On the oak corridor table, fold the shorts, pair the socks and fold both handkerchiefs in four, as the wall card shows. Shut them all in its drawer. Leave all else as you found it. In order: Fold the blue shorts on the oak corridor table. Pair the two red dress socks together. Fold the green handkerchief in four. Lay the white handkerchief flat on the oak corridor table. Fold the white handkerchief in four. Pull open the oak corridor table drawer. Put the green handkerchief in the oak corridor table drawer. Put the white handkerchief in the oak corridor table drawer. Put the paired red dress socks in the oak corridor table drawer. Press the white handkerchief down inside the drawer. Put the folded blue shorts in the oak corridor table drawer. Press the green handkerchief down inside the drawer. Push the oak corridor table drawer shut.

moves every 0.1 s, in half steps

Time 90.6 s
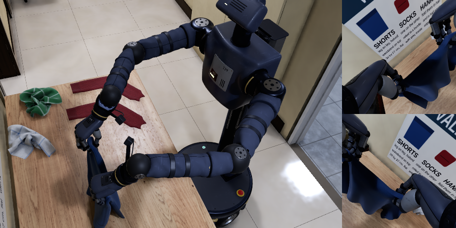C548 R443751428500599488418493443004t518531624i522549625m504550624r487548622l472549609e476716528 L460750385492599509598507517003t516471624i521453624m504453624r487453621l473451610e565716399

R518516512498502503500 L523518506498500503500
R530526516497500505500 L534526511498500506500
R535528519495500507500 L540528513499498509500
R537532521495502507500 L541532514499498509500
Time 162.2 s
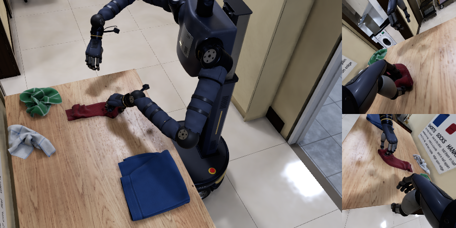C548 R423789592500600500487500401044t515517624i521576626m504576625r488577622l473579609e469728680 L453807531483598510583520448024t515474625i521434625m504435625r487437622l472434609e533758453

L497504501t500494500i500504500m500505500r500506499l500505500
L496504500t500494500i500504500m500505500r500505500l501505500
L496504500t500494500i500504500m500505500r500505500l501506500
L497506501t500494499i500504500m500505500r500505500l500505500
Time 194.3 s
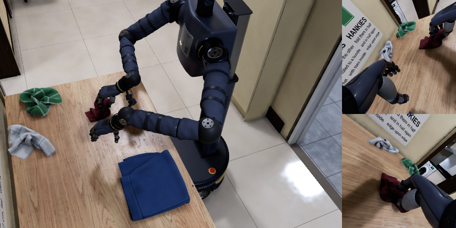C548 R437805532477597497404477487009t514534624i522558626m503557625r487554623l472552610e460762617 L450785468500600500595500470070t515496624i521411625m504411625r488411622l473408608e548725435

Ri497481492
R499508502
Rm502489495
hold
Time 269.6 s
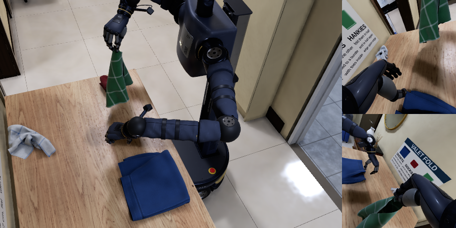C548 R457715531488597478456475414000t512543624i521550625m502551626r487547622l472549609e450687640 L468771457508598515589500454040t515481624i521426625m504425625r488425622l473423610e564720433

R479538494505500498500
R473542492505500498500e494516493
R468546490505502498500e492520493
R468544490503502497500m503489494e492522493
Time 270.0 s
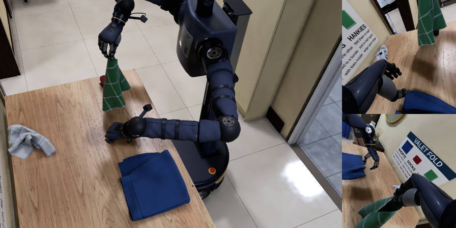C548 R451725529490598482455479413000t512543624i521550625m502551626r487547622l472549609e448691638 L468771457508598515589500454040t515481624i521426625m504425625r488425622l473423610e564720433

R466542489e493522495
R462538487503500499500
R459538488504502500500
R460538487503502499500
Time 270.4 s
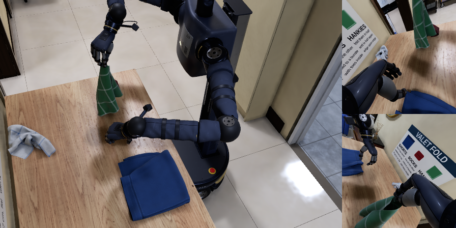C548 R443733527491598484454482413000t513543624i521550625m505552627r487547622l472549609e447696636 L468771457508598515589500454040t515481624i521426625m504425625r488425622l473423610e564720433

R460538487503502499500
R458536488503502499500
R458536488503502499500
R460538487503502499500
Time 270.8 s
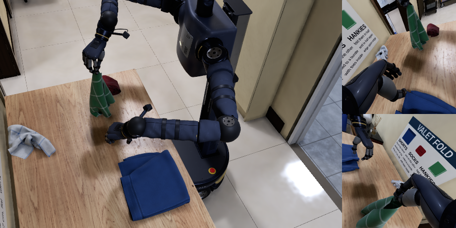C548 R434741524492599487452485413000t513543624i521550625m505552627r487547622l472549609e445701633 L468771457508598515589500454040t515481624i521426625m504425625r488425622l473423610e564720433

R462538487503502499500
R461538489503502499500
R463540490501504498500
R464542488500504500500e498516484
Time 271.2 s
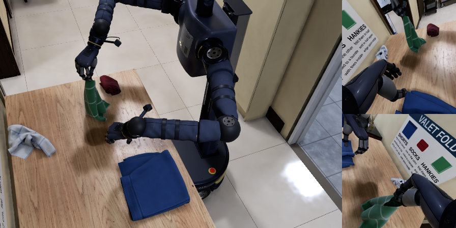C548 R426750522494599488450487414000t513543624i521550625m505552627r487547622l472549609e445706629 L468771457508598515589500454040t515481624i521426625m504425625r488425622l473423610e564720433

R463542490502504501500
R464540488
R466542489500504500500
R466542489500504500500
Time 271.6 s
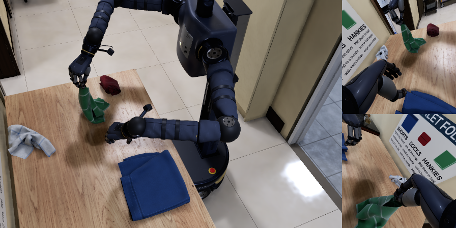C548 R418759519493599490448488415000t513543624i521550625m505552627r487547622l472549609e444710626 L468771457508598515589500454040t515481624i521426625m504425625r488425622l473423610e564720433

R465542491501504498500
R465544491
R465544491502504501500
R465544491502504501500
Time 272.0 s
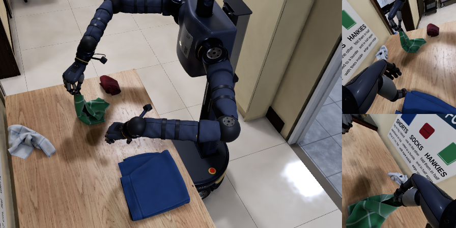C548 R411768517494599491446489416000t513543624i521550625m505552627r487547622l472549609e444715621 L468771457508598515589500454040t515481624i521426625m504425625r488425622l473423610e564720433

R465542491500504500500
R468544490500504500500e503518475
R467544491500504500500
R465542491499504502500
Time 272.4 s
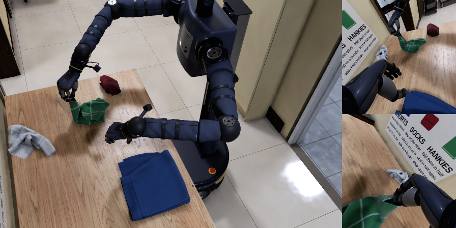C548 R403778515494599492444490418000t513543624i521550626m505552627r487547622l472549609e445720615 L468771457508598515589500454040t515481624i521426625m504425625r488425622l473423610e564720433

R465544491499504502500
R468544490500504500500
R468544490500504500500
R467542491499504502500
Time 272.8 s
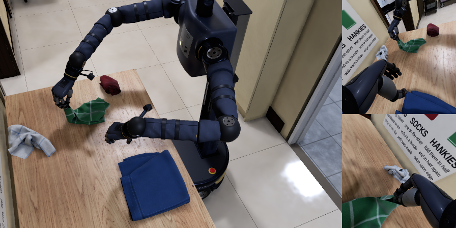C548 R396787513494599492442490419000t513543624i521550626m505552627r487547622l472549609e446726609 L468771457508598515589500454040t515481624i521426625m504425625r488425622l473423610e564720433

R471540493499504502500
R475534492500504500500
R481526495500504500500
R486518497
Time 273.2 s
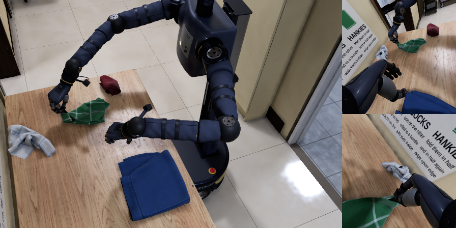C548 R391794512494599492440490421000t513543624i521550626m505552627r487547622l472549609e449731602 L468771457508598515589500454040t515481624i521426625m504425625r488425622l473423610e564720433

hold
R498502499
hold
hold
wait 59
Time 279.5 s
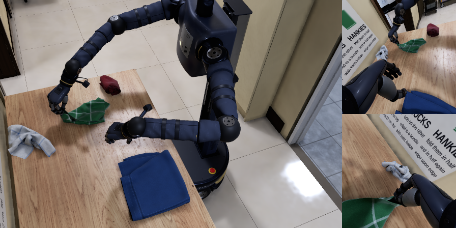C548 R391795511493599492440490421000t513542625i521550626m505552627r487547622l472549609e449732601 L468771457508598516589500454040t515481624i521426625m504425625r488425622l473423610e564720433

R499500502498504499500 L494502515498500499500t500501500i500499500m500499500r500499500l500499500
R497500501495506496500 L488504532496500499500
R497500501492508493500 L479508548494500498500
R497500501491510490500 L474510554493498497500
